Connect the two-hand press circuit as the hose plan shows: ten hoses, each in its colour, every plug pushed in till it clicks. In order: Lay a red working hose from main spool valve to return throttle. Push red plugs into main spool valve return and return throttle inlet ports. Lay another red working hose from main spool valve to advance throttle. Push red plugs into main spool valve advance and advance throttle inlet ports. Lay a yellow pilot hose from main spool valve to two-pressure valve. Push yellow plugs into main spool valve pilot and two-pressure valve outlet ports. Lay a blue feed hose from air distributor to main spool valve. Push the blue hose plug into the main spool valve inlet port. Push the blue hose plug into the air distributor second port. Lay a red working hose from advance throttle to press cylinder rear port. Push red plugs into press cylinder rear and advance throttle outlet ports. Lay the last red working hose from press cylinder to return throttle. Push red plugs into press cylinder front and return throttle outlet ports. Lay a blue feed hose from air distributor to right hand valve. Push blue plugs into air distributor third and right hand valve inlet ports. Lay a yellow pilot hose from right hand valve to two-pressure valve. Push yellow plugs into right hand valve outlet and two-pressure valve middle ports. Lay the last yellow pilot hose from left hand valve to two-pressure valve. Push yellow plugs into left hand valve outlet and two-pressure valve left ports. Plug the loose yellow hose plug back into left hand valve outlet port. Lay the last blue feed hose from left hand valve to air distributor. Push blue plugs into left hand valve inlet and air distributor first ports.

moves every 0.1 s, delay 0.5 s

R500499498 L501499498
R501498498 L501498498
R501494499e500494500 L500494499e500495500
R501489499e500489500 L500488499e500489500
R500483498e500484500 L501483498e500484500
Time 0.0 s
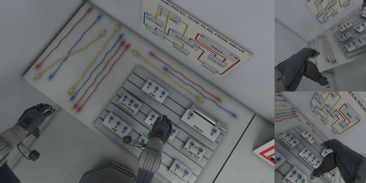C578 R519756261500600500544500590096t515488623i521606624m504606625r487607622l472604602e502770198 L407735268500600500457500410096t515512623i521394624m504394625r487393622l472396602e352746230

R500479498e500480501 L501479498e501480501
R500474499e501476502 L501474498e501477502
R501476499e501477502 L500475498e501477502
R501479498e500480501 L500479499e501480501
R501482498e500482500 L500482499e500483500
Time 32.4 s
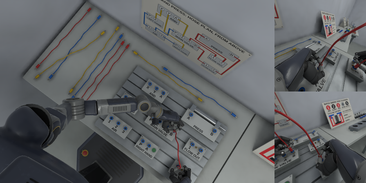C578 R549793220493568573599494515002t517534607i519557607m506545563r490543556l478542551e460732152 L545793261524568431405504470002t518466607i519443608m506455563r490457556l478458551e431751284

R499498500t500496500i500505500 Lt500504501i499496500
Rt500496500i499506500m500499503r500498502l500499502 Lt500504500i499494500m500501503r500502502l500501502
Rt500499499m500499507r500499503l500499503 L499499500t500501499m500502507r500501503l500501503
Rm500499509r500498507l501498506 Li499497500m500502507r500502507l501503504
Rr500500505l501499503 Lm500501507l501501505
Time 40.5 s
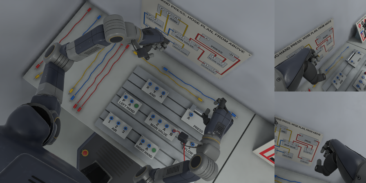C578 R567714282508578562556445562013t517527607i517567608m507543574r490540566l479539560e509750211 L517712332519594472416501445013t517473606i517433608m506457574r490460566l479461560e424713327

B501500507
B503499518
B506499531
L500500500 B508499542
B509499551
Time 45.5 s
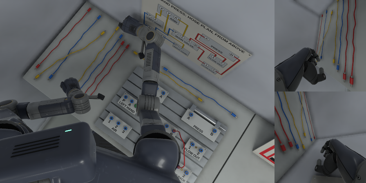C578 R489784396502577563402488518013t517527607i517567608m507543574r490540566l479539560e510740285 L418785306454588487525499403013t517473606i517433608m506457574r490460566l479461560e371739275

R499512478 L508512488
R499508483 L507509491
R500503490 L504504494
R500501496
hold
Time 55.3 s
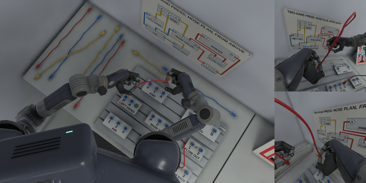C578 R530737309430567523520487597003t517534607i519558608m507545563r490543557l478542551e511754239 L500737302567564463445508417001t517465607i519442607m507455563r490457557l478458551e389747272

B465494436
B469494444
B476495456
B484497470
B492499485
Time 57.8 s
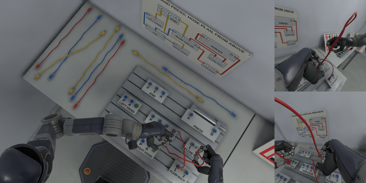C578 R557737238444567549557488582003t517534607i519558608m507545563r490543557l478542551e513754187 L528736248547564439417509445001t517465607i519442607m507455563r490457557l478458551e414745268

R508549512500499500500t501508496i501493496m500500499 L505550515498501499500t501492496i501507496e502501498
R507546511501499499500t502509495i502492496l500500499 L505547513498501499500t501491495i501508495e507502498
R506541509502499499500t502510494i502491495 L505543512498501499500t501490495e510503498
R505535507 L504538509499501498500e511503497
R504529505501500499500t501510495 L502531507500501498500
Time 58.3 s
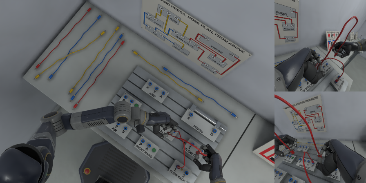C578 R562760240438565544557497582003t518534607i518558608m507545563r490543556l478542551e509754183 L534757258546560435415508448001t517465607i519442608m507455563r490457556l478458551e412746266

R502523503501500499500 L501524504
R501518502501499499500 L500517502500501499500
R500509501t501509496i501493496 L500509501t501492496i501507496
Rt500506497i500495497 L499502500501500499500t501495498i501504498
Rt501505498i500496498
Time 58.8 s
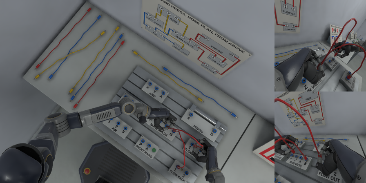C578 R566783246437564544555496584002t518534607i519557608m507545563r490543556l478542551e511755185 L537781265546556431414508449001t518465607i518442607m507455563r490457556l478458551e417747265

Rm500500501l501500501 Lm500500501
hold
hold
hold
R499502499 L501503499
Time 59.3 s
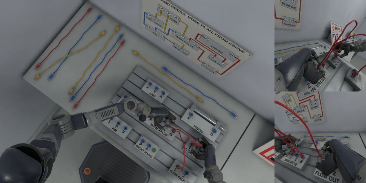C578 R567790247437564544554494584003t518534607i518558608m507545563r490543556l478542551e512755186 L537788266546556431414509450001t518465607i518442607m507455563r490457556l478458551e419748264

R499504499 L501506499
R500506499 L500507500
R500506499 L499506500
R499504499500500499500 L499504500503500503500
R499501499499500498500 L498500500507500505500
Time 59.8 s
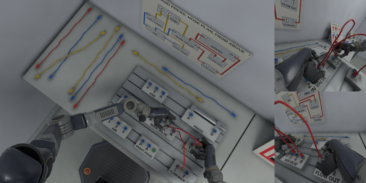C578 R567790247437564544554494584003t518534607i518558608m507545563r490543556l478542551e512755186 L538788266546556431414509450001t518465607i519442607m507455563r490457556l478458551e420748264

R499500500498500497500 L497499502509499505500
R499500500498500497500 L498500502508500505500
Rt500505497 L499500501505500503500e499494510
R499500499499500499500 Lt499495497
L499500499t499494497i500505498
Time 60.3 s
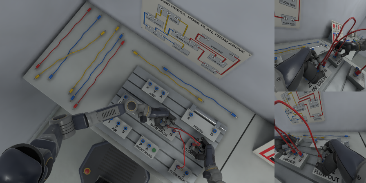C578 R567793247438565544554494584003t518534607i518558608m507545563r490543556l478542551e512755186 L538791267543561434413509451001t518465607i519442607m507455563r490457556l478458551e420747265

Lt499495497i500504498m500500499
R499500500t499506497i501495498 Lt500494497i501505498
Rt500505498i501496498 Lt500493496i501506497
Ri501495498 Lt500492496i502507497
Rt500507497i501494497m500500499 Lt500491495i502508496
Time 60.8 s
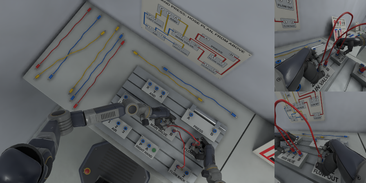C578 R567793246440568542553494584003t519534607i518558608m507545563r490543556l478542551e511754185 L537791267541568439413508451002t518465607i518442607m507455563r490457556l478458551e419745268

Rt500510495i501492495m500499500 Lt500488493i502511494m500500501
R499500499t501516491i503486491m500499501r500500501l500499501 L498500500t501480488i502517489r500500501l500500501
R499501499t502524484i505479485m500500501 Lt503476484i504521485
R499502499t502523485i504480486l501500500 L499502500t503475483i504521484
R499503499t502525483i505478484m500501499r500501499l500501499 L499503500i504522484r500500499l501500500
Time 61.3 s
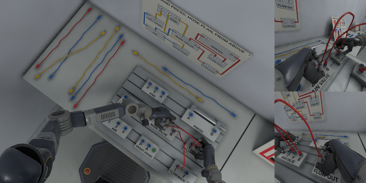C578 R567793246440568542553494584003t518534607i519558608m507545563r490543556l478542551e511754185 L537791267541568439413508451002t518465607i519442607m507455563r490457556l478458551e419746268

R499505500 L499505499500500501500t502475482m500500499
R499506500 L499506499
R499506500 L499507499
R500506500 L499506499
R500507500 L499507499
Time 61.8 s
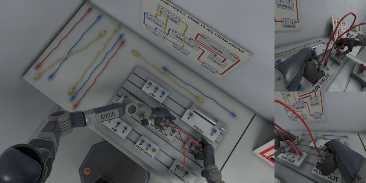C578 R567793246440568543553494584002t518534607i519558607m507545564r490543557l478542552e511754185 L537792268541568439413509451001t519465607i519442607m507455563r490457557l478458552e419746268

R499507500 L499507499
L499507498
L499506498i504521486
R499503499 L499502498
R499500499 L499499498
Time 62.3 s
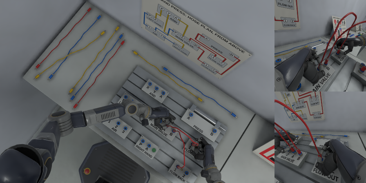C578 R567795246441568543553494584002t519534607i519558607m507545563r490543556l478542551e512754186 L537793268541568439413509451001t520465607i519442606m507455563r490457556l478458551e420746268

hold
hold
hold
R498500500 L499499499
L499499499
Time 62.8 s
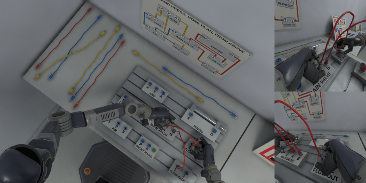C578 R567795246440568542554494584002t519534607i519557608m507545563r490543556l478542551e511754185 L537793268541568439413508451001t520464607i519442607m507455563r490457556l478458551e420746267

R499500500
Lt499479485i503519488m500499500r500499499l500500499
Lt498483488i502515491m500499498r500499498
Rt501519488i504483489 Lt498489493i501510495m500499499
R499499500t500507497i501493497 Lt500496498i500504498m500501500r500501500
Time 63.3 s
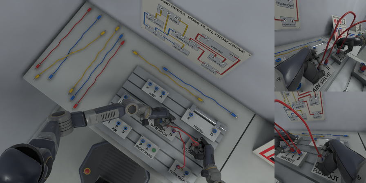C578 R567795246440568542554494584002t519534607i519557608m507545563r490543556l478542551e511754185 L537793268540568439413508451001t520464607i519442607m507455563r490457556l478458551e419746267

R499498500t500499500i500501500 Lt501501501i499500500m500501501r500501501l500500501
R499496500t500498500i500502500 L499499500t502502501i500498500
R499493499t501496500i500504500 Lt501503500i500497500
R499494499t501495501i500504500 Lt501505501i500496500
Rt500497500i500504500m500499505r500498503l501498502 Lt499505500i499496500m500501505r500501502l500500503
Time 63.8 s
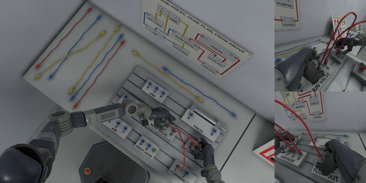C578 R567794246440568542554494584002t519534607i518557608m507545563r490543556l478542551e511754185 L537793267540568439413508451001t518465607i519441608m507455561r490457555l478458550e419746267

Rt499499499i499503500m500499506r500499503l500499503 Lt498503499i499498500m500501506r500502506l501502505
Rm500500506r500498506l500499504 Lt498500499i499499500m500500506r500501505l501503504
Rm500500506r500499503l500499503 Lm500500506l501502504
Rm500499505l501497504 Lm500500506r500500502l500500503
R499498500t499504500i500495500m499499504r500499505l501499505 L500498500t499495499i500504500r500501505l500500504
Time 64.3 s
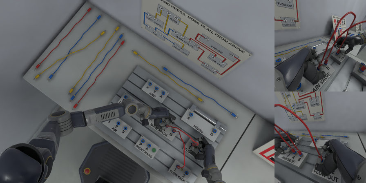C578 R567792246440568542553494584010t519529608i518562608m507545564r490543557l478542551e511754185 L537793267540568439413508451008t520470608i519437608m507456563r490458556l478458552e419746267

R499490500499500501500t500505500i501495500 L501490499499500502500i501505500
R498483501498500502500i501495500m500500501 L501482498498500503500i501505500
R498488501497500502500t500503500i501494500 L500487498498500504500t500498500i500505500
R499496500497500502500 L500495499498500504500i500505500
Ri500494500 Lt500499500i500505500
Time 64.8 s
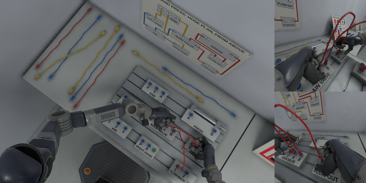C578 R567792246440568542553494584009t518530606i518563608m506543573r490541562l479538558e511754185 L537792267540568439413508451007t518469607i518437608m507457573r490460563l478461558e419746268

Rt500502500i501495499 L499500500499500501500t500498500i500505500
R499502499t500502500 L499502499t501497500i501505499
R499504500t500503500i501495499 L499504499t500497500i501505499
R499506500t499504500 L499506499t500496500i501505499
R499507500t500501500i500498499 L500508499t500501500i500501500
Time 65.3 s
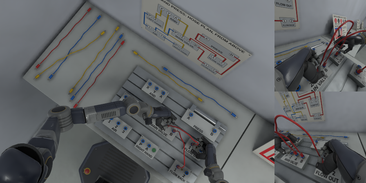C578 R567788247438568540554500584000t518535606i519555608m507543574r490540566l479539560e512754186 L538788267536569437413501451000t517465606i519445608m507456574r490460566l478461560e420743272

R499509500499500500500t500503498i500496497m500500499r500500499l500500499 L500510500t500497498i501504497r500500499l501500499
R499512500t500507496i501493495m500500497r500500497l500500497 L500511500t500493497i501507496m500500497r500500497l501500497
R499513499t500509496i502491495l501500497 L500512500t500490496i501509495
R499514498m500500497r500500497 L500513498i501508496m500500497r500500497l501500497
R497513499m500500497r500500497l501501498 L499513497t500494498i501505498m500500497r500500497l500500497
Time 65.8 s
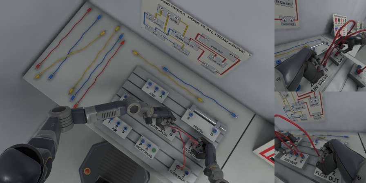C578 R567789247438568540554499584000t518537607i520551608m507543574r490540566l479539560e512754186 L538789267536568436413500451000t518463606i519449608m507456574r490460566l478461560e421743272

R497511499m500500497l500500498 L499512497t499497500i500503500m500500497
R498511499m500500497r500500497l500500498 L500509500m500500497r499499498l500499498
R500511499m500500497r500500497l500500498 L501509501m500500499
R502511499m500500497l500501498 L501509503l500499500
R503509499m500500497r499501497l500501498 L500507504m500500501
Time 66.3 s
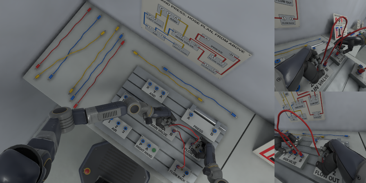C578 R567791248439568540554499584000t519537604i520550606m507544570r491540562l479540557e512754186 L538791267536568436413501451000t519462605i521449606m507456570r491460562l479461556e422744271

R502503498m500500497l500501498 L500501503i499503499r500499501l500500501e498498505
R500496497m500501498l500501498 L499494502
R499496498m500501498r500501499 L499494501t499496499i500504498
R499498499r500502499 Lt499495498r500500499l501500499
Rt500510495 Lt499494497i501505496m500500499
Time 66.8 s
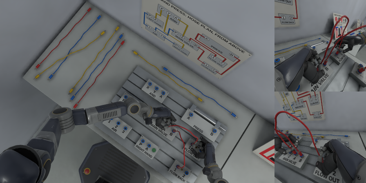C578 R567791248438568540553499584000t519537604i520550606m507544566r490540558l479541553e513754187 L538791267536568436413501451000t519463605i521449607m507456568r490460560l479460555e422744271

Ri502491494 Lt500493497i501506496m500499498r500499498l500500498
Rt499507497i501493496r500501499 Lt500495498i501504497m500500497r500499497l500499498
Rt499504498i501496497 Lm500500497
Lm500500497r500499498l500499498
Ri499495497m500500501r500500501
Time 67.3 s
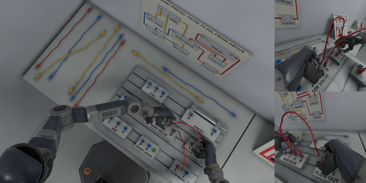C578 R567790247438568539554500584000t519538606i519551608m507545563r490542556l478542551e512755186 L538790268536568436413500451000t518463606i519449608m507456568r490459560l479460555e421743273

hold
hold
hold
hold
hold
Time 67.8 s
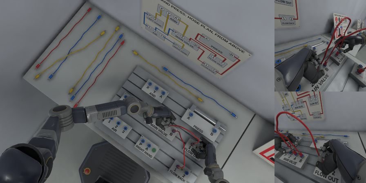C578 R567790247438568539554500584000t519538606i520551608m507545563r490543556l478542551e512755186 L538790267536568436413500451000t518463606i519449608m507456564r490458557l478458552e421743272

hold
hold
hold
hold
hold
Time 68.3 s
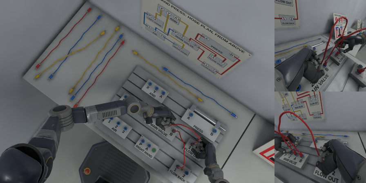C578 R567790247438568539554500584000t519537606i520551608m507545564r490543557l478542551e512755186 L538790267536568436413500451000t518463606i519449608m507456564r490457557l478458552e421743272

Rt499501499i500500498m500499502r500499502l500499501 Lt499499499i500500499m500500502r500501502l500500501
Rt498494502i498509500m499499507r500497504l501498505 Lt499506502i499491500m500500504r500502504l500501502
Rt499490500i498515500m499499508r500499505l500499505 Lt499510500i498486500m499501509r500502507l500502504
Rt499490501i498514500m500499506r500499504l500499504 Lt499510500i498486499r500501506l501502507
Ri499508500m500500502 Li499492500m500500503r500500504l501501505
Rt500498500m500500502r500500502l500500502 Lt500502500m500500502r500500502l501501504
Rm500501503r500500502 Lm500500502r500500502
Rr500500502 Lr500500501l500500501
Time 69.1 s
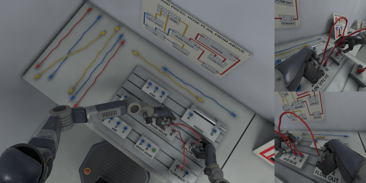C578 R567790247438568539554500584000t518535607i519556608m506543568r490541560l479540554e512755186 L538790268536568436413500451001t518465607i519444608m507456566r490459560l478459553e421743272

Rr500500502l501500501
R500498499r500500502 L499498500
R505493497 L496492505
R511486495l500499501 L492484510
R517479497 L488476513
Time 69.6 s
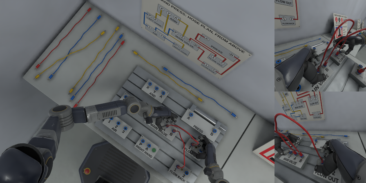C578 R567790247438568539554500584013t518527607i517567608m506543574r490541564l478540558e512755186 L538790268536568436413500451013t517473607i517433608m506457573r490460566l479461560e421743273

R522474501 L485468514
R527469506 L481461515e483490512
R529465509 L478459516500501500500
R525462513 L472465520
R518461516 L467472523
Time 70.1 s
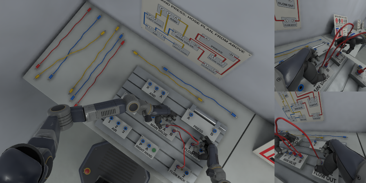C578 R571786246438568539554500584013t518527607i517567608m506544575r490541566l479539559e516754190 L536785271536568436413500451013t517473607i517433608m506457574r490460566l479461560e417742274

R505462517 L468482522502499501500e478493502
R492466516499501498500 L472491519504498502500
R487476513496504494500 L479496513508496504500
R487484508494507490500 L485497508512493506500
R487487506494509488500 L488498505514491506500
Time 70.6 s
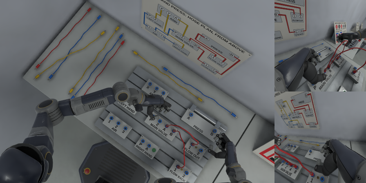C578 R585767251438568539554500584013t518527607i517567608m506544575r490541566l479539560e531749203 L523765281536569437413500451013t517473607i517433608m506457574r490460566l479461560e406738277

R486488506493509487500 L489499505515491506500
R485490506492508487500 L490499505515491507500
R485490506493508487500 L489500506515491507500
R485490506493509487500 L489500506515491507500
R485491505492509487500 L489500505515491507500
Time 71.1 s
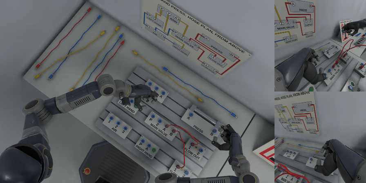C578 R582753258449577539560500580013t518527607i517567608m506544575r490541566l479539560e526751202 L511762290536580451418502443013t517473607i517433608m506457574r490460566l479461560e397736276

R485491505492508487500 L490501505515491507500
R485491505493508487500 L490501505515491507500
R485492506493509487500 L490501505515491507500
R486493506492509487500 L491501505515491507500
R487493505492509487500 L492501504515491507500e507505495
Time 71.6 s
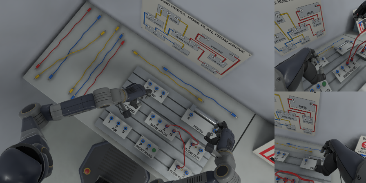C578 R575749262477592532572494569013t518527607i517567608m506544575r490541566l479539560e517753196 L505762295531593482428510431013t517473607i517433608m506457574r490460566l479461560e395739271

R487493505493508486500 L492501504515491507500
R488494505492508486500 L493501504515491507500
R489494504492509487500 L493502503515491507500
R489494504492509487500 L493501503515491507500
R489495504492509487500 L494501503515491506500
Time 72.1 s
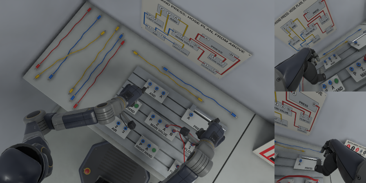C578 R568744265505598520580484558013t518527607i517567608m506544575r490541566l479539560e514754194 L499763299519597514439522424013t517473607i517433608m506457574r490460566l479461560e399743266

R490495504492509487500 L495502502515491507500
R491495504493509487500 L495502502515491507500
R491497504493509487500 L495502502515491507500
R491497504492508487500 L495502502514492507500
R492496503493507489500 L496501502512493505500
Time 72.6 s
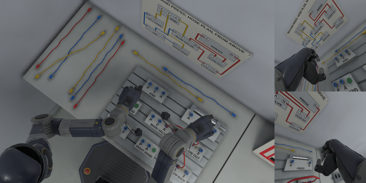C578 R563741267532595502583471548013t518527607i517567608m506544575r490541566l479539560e514753197 L495764303501591542449537423013t517473607i517433608m506457574r490460566l479461560e404746263

R494496502495506492500 L496501502510494504500
R496498501497503495500 L497501501506496503500
hold
hold
hold
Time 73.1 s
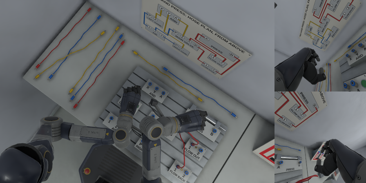C578 R558738269554583482581456539013t518527607i517567608m506544575r490541566l479539560e512751204 L492764305482575564456552427013t517473607i517433608m506457574r490460566l479461560e411748262

hold
hold
R501501499 L500500500
hold
R500500498
hold
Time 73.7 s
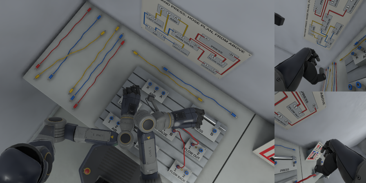C578 R557738270558578477579453538013t518527607i517567608m506544575r490541566l479539560e512751205 L491764306476569568457556429013t517473607i517433608m506457574r490460566l479461560e413748261

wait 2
B505505498
B515513493
B525522488
B533530485
B539536483
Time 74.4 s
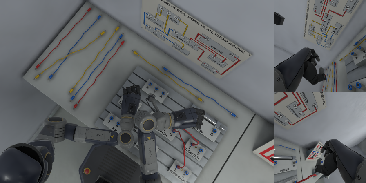C578 R558738270558578477580453538013t518527607i517567608m506544575r490541566l479539560e512751205 L491764306476569568457555429013t517473607i517433608m506457574r490460566l479461560e413748261

B543539481
B544540480
B543538480
B539535482
B533529485
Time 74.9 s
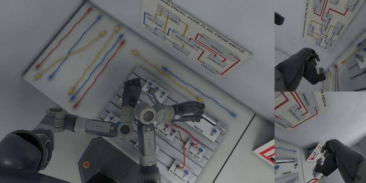C578 R557738281557579475581453535013t518527607i517567608m506544575r490541566l479539560e509751222 L492764320479569569454556430013t517473607i517433608m506457574r490460566l479461560e412748283

B525522489
B516514493
hold
hold
hold
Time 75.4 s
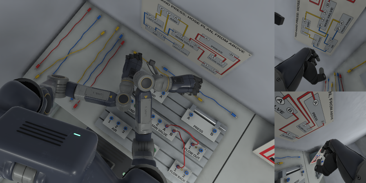C578 R557738305555578470583453529013t518527607i517567608m506544575r490541566l479539560e504751247 L494765349484570570450555434013t517473607i517433608m506457574r490460566l479461560e412748315

hold
hold
hold
hold
hold
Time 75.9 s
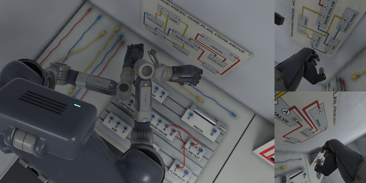C578 R557738310554578470584453527013t518527607i517567608m506544575r490541566l479539560e504751251 L495764354486569571448556435013t517473607i517433608m506457574r490460566l479461560e413748320

hold
hold
R507510498497500503500 L500503507497500502500
R516521496493500505500 L500507516493500505500
R523529494490500507500 L500509522490500507500
